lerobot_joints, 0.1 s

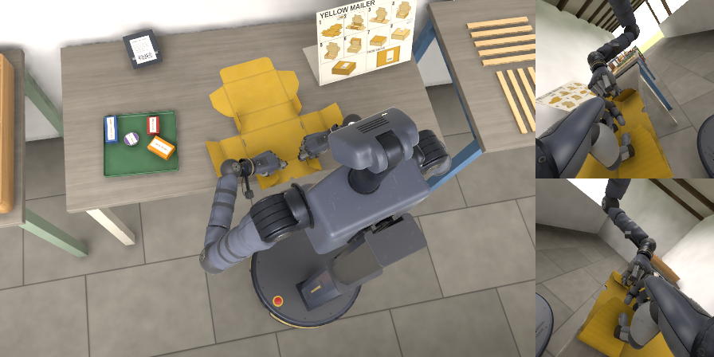R joints -2 37 -33 116 78 -56 -62, 315 -55 38, 2 35 -94, 5 93 35, 8, tips 17 29 105, 19 59 106, 6 44 68, -10 41 60, -21 40 55. L joints 0 33 -31 106 86 -62 -76, 325 55 16, -1 -41 -91, 5 91 -41, 6, tips 18 -32 106, 18 -62 108, 6 -43 74, -10 -41 66, -21 -39 59. Torso joints 741. Base. Camera -159 426 1534, 29 -20 -94, -42 -90 6
{"right_j1.pos": -1.6, "right_j2.pos": 37.3, "right_j3.pos": -32.6, "right_j4.pos": 115.6, "right_j5.pos": 77.8, "right_j6.pos": -55.5, "right_j7.pos": -61.7, "right_grip.pos": 8, "right_thumb_x.pos": 17.2, "right_thumb_y.pos": 28.6, "right_thumb_z.pos": 104.8, "right_index_x.pos": 18.5, "right_index_y.pos": 59.4, "right_index_z.pos": 106.4, "right_middle_x.pos": 6.4, "right_middle_y.pos": 43.9, "right_middle_z.pos": 67.9, "right_ring_x.pos": -9.6, "right_ring_y.pos": 41.4, "right_ring_z.pos": 60.2, "right_little_x.pos": -21.0, "right_little_y.pos": 40.3, "right_little_z.pos": 54.7, "left_j1.pos": 0.1, "left_j2.pos": 32.7, "left_j3.pos": -30.6, "left_j4.pos": 105.9, "left_j5.pos": 86.0, "left_j6.pos": -61.8, "left_j7.pos": -76.2, "left_grip.pos": 6, "left_thumb_x.pos": 17.5, "left_thumb_y.pos": -31.6, "left_thumb_z.pos": 106.0, "left_index_x.pos": 18.0, "left_index_y.pos": -62.2, "left_index_z.pos": 107.7, "left_middle_x.pos": 6.5, "left_middle_y.pos": -43.2, "left_middle_z.pos": 74.2, "left_ring_x.pos": -10.0, "left_ring_y.pos": -40.7, "left_ring_z.pos": 65.5, "left_little_x.pos": -21.3, "left_little_y.pos": -39.4, "left_little_z.pos": 59.1, "t1.pos": 741.3, "forward.pos": 0.0, "left.pos": 0.0, "turn_left.pos": 0.0}

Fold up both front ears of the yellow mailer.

{"right_j1.pos": -2.4, "right_j2.pos": 35.1, "right_j3.pos": -32.8, "right_j4.pos": 110.4, "right_j5.pos": 82.4, "right_j6.pos": -53.7, "right_j7.pos": -69.1, "right_grip.pos": 5, "right_thumb_x.pos": 17.1, "right_thumb_y.pos": 30.6, "right_thumb_z.pos": 104.7, "right_index_x.pos": 18.5, "right_index_y.pos": 56.4, "right_index_z.pos": 105.4, "right_middle_x.pos": 6.4, "right_middle_y.pos": 43.4, "right_middle_z.pos": 69.0, "right_ring_x.pos": -9.7, "right_ring_y.pos": 41.9, "right_ring_z.pos": 60.5, "right_little_x.pos": -21.0, "right_little_y.pos": 40.3, "right_little_z.pos": 55.7, "left_j1.pos": -0.1, "left_j2.pos": 32.0, "left_j3.pos": -30.7, "left_j4.pos": 104.5, "left_j5.pos": 86.9, "left_j6.pos": -61.8, "left_j7.pos": -77.7, "left_grip.pos": 7, "left_thumb_x.pos": 18.3, "left_thumb_y.pos": -30.7, "left_thumb_z.pos": 106.6, "left_index_x.pos": 17.3, "left_index_y.pos": -62.3, "left_index_z.pos": 108.1, "left_middle_x.pos": 6.5, "left_middle_y.pos": -43.3, "left_middle_z.pos": 74.4, "left_ring_x.pos": -10.1, "left_ring_y.pos": -40.8, "left_ring_z.pos": 64.8, "left_little_x.pos": -21.0, "left_little_y.pos": -39.3, "left_little_z.pos": 59.1, "t1.pos": 740.8, "forward.pos": 0.0, "left.pos": 0.0, "turn_left.pos": 0.0}
